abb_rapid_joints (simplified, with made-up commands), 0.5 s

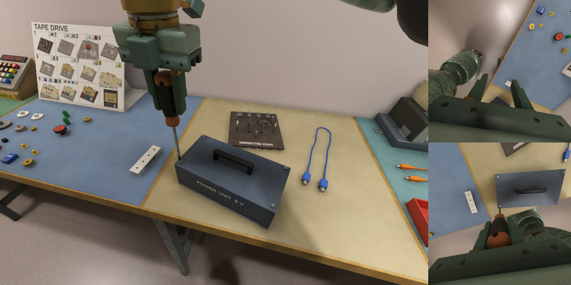R joints 136 -5 -98 66 -94 115 53, 489 79 1080, 0 0 -100, -35 -94 0, 33. L joints 148 64 -101 101 -127 152 -113, 439 362 1123, -1 -1 -100, 100 0 -1, 50. Torso joints 214. Base. Head 0 43. Camera 205 0 1252, 73 0 -68, 0 -100 0
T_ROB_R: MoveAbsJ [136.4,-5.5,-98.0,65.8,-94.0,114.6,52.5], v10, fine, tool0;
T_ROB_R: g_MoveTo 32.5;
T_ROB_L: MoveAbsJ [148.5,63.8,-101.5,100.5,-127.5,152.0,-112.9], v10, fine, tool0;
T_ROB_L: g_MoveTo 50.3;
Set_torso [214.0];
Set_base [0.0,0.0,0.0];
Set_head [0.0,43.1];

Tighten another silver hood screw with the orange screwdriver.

T_ROB_R: MoveAbsJ [137.1,-5.9,-98.9,65.6,-92.5,113.7,-10.0], v10, fine, tool0;
T_ROB_R: g_MoveTo 0.0;
